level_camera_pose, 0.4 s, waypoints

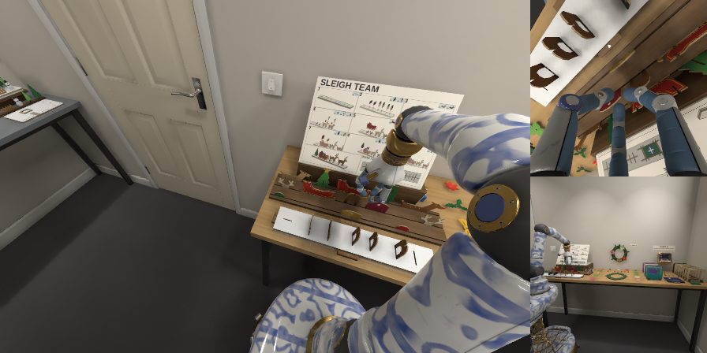R 327 485 365, 0 100 -1, 1 1 100, 16, tips 0 -16 147, 14 8 147, -14 8 147. Base. Head 16 48. Camera 605, 0 74 67, 100 0 0
R582621341500600499501501600016t500500500i500500500m500500500 B500500500 E500500

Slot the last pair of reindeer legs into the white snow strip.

R577630351500600500532500595017t500499500i500501499m500501500
